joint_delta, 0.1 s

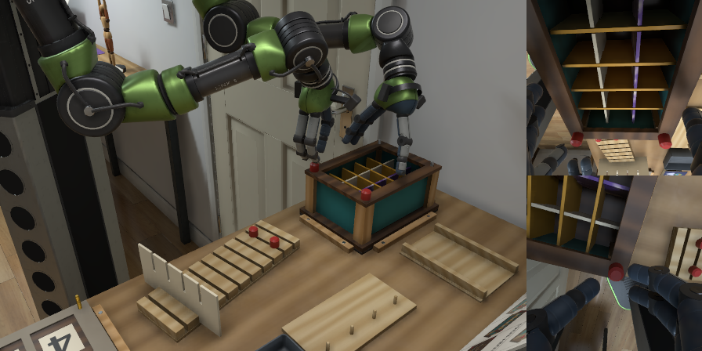R joints -24 11 98 30 -82 133, 506 29 154, 0 0 -100, -27 -96 0, 26, tips 0 -22 146, 12 21 147, -12 21 147. L joints -5 26 72 38 -77 147, 617 69 144, -25 -23 -94, 72 -69 -2, 126, tips 0 75 145, 12 -74 147, -12 -74 147. Torso joints 845. Base. Camera 658 -795 566, -26 83 -49, 96 29 -2

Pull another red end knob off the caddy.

R498493472496536486498t500503500i500497500m500497500 L501499474504521482500t500500500i500500500m500500500 B500500500
